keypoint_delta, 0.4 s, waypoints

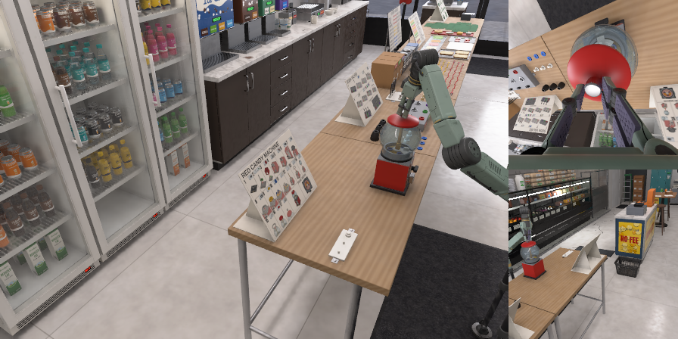R 603 629 1438, 0 94 33, -73 22 -64, 29. Base. Camera 998, -2 53 85, 100 3 0

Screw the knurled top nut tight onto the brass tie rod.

R500502500495504485504495511 B500500500
